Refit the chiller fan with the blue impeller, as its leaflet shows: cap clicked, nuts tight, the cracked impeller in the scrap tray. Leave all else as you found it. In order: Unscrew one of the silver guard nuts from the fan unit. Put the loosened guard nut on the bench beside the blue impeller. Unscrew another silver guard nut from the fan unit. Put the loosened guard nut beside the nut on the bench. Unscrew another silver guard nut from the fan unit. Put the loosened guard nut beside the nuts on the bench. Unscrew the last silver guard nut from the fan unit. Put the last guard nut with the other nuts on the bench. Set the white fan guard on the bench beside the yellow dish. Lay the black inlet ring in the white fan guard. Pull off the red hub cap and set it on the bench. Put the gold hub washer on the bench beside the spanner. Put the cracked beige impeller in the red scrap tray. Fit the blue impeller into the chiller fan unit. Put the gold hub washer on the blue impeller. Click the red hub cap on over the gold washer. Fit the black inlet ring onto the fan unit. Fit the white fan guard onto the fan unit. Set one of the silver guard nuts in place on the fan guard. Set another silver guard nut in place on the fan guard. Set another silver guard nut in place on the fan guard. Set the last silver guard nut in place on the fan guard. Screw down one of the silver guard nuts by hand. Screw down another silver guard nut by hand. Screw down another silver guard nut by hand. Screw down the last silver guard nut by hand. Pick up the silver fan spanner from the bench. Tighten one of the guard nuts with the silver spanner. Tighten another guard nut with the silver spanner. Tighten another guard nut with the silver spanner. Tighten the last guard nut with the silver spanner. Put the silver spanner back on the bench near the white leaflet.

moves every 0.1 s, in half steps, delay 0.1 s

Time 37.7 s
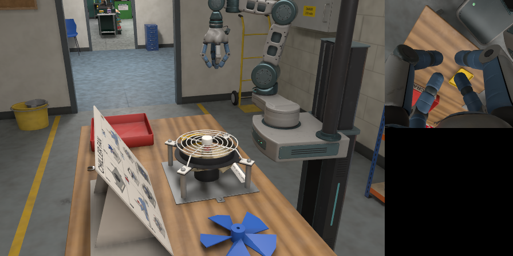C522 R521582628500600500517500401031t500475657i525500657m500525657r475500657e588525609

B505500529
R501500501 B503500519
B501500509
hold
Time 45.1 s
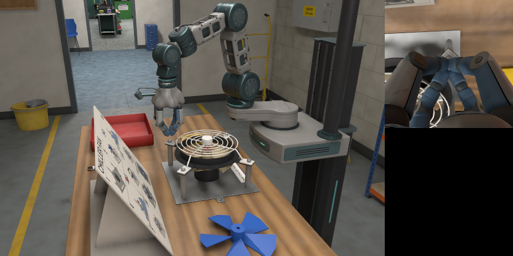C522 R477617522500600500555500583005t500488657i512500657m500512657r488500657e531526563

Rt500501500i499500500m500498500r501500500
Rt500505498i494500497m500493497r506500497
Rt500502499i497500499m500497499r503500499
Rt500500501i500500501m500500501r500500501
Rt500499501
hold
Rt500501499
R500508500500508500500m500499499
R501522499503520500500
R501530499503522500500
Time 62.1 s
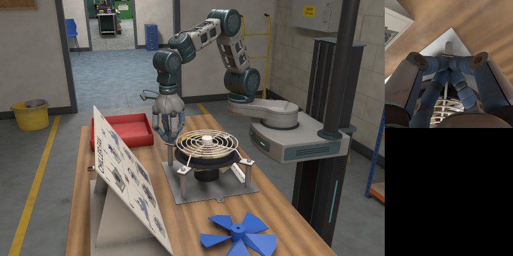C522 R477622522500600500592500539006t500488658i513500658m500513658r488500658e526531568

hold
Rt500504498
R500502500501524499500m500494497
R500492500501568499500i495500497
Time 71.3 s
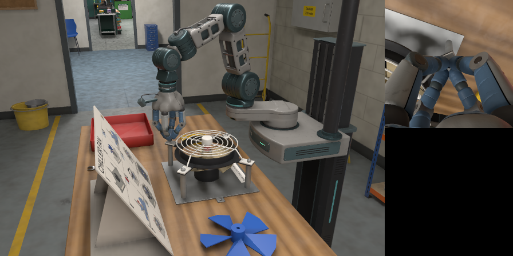C522 R477620522500600501541499591006t500487658i513500658m500513658r487500658e530527561

R499510501501566501500
R500518500500516500500
R500516500500454500500
R500508500500404500500e491504514
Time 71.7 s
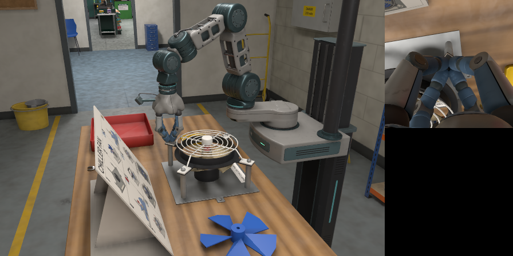C522 R477622522500600501561499579006t500487658i513500658m500513658r487500658e530527560

R500508500500380500500i499500499
R500508500499376499500r501500499
R500508500500376497500
R500508500501376499500
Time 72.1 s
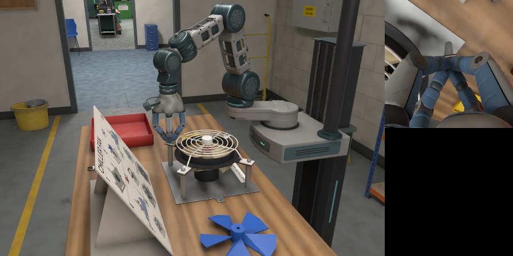C522 R477622522500600500471500596006t500487658i513500658m500513658r487500658e529527563

R500508500500376500500m500498499
R501508501499376499500t500501499i498500499r502500499
R500508500500374497500
R500508500501376499500
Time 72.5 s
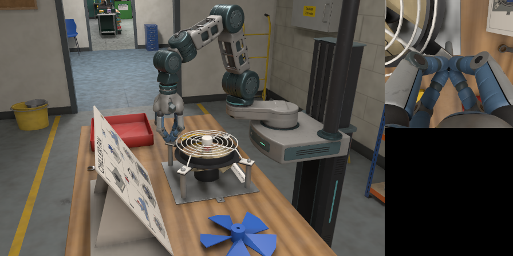C522 R477622522500600500407500536006t500487657i513500657m500513658r487500657e528528564

R500508500501376499500t500502500
R500506500500376500500t500501500m500497499
R500506500500376500500t500504498i494500497m500494497r506500497
R500508500501376499500t500505497i492500496m500492496r508500496
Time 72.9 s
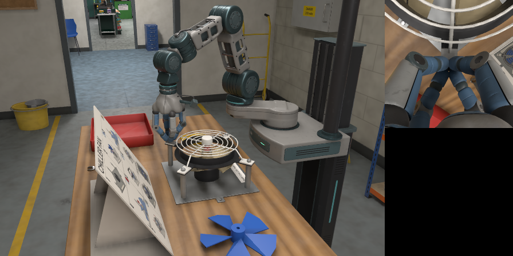C522 R477622522499600500413499450006t500488657i512500657m500512657r487500657e528529566

R500508500501376499500
R500508500500376497500e493510510
R500508500501376499500r506500497
R500508500501376499500t500503499
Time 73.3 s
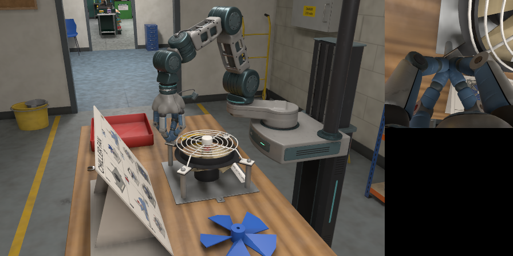C522 R477622522500600500474500403003t500489656i511500657m500511657r489500656e527530567

R500508500501376499500
R500508500500374500500
R501508501499374499500i494500497
R500508500501376499500
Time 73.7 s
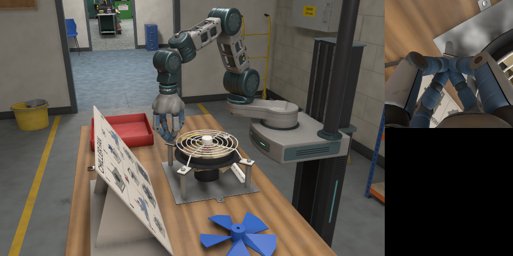C522 R477622522500600500569500427003t500489657i511500656m500511657r489500656e527530568

R500508500501376499500
R500508500500376500500
R500508500500376500500
R500508500500384500500
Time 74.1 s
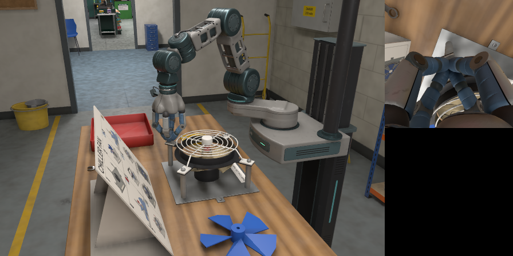C522 R477622522500600500600500508003t500489657i511500656m500511657r489500656e526531568

R500508500501426499500
R500508500501470499500
hold
hold
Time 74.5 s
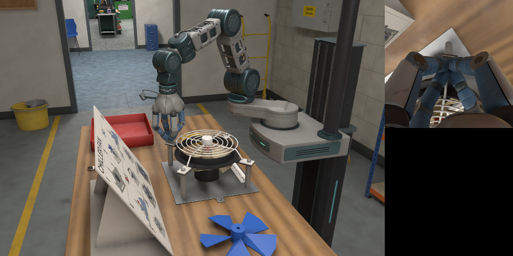C522 R477622522500600501592500540003t500489657i511500656m500511657r489500656e526531568

R501500501t500502499i496500498m500495498r504500499
R501494501500502500500t500501499i499500499m500498499r501500499
R500496500500518500500t500495500i505500500m500506500r495500500
R501500499500532500500t500494500i506500500m500506500r494500500
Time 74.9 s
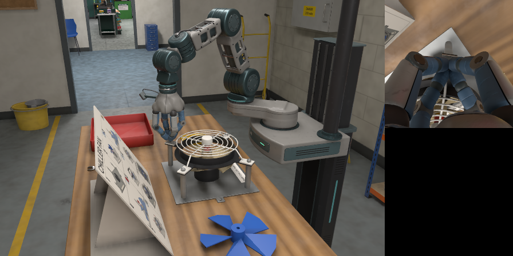C522 R477621522500600501593500538004t500488657i512500657m500511657r488500657e527531568

R501510499500524500500t500495501i505500501r495500501
R500516500500510500500t500497501m500503501
Ri502500501
R500504500
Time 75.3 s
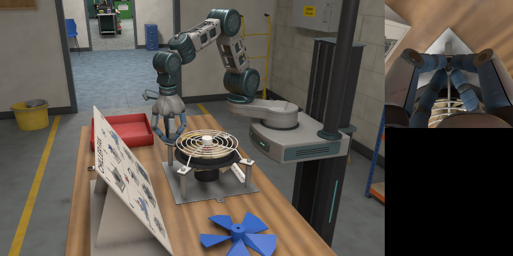C522 R477623522500600501597500524015t500483657i517500657m500517657r483500657e526531567

Rr499500500
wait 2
Rt500505500i495500500m500495500r504500500
hold
Rt500505500i495500500m500495500
Rt500499499i500500499m500500499
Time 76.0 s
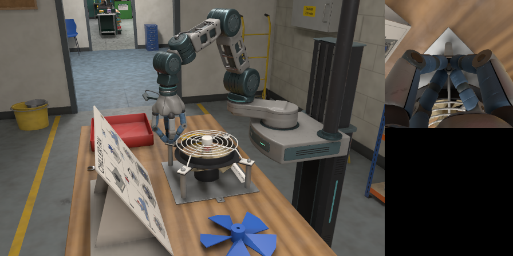C522 R477623522500600501597500524012t500485658i515500658m500516658r485500658e526531568

Rt500504498i494500497m500494497r504500498
Rt500506497i491500495m500491495r508500496
Rr507500496
hold
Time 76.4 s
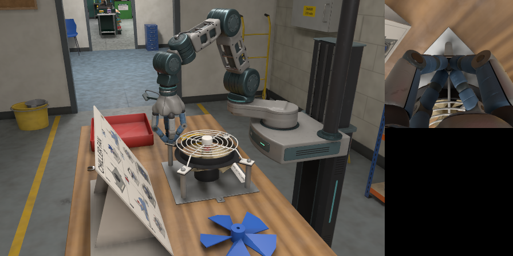C522 R477623522500600501597500524010t500485657i514500657m500515657r486500657e526531567

hold
hold
R500498500
R500494500
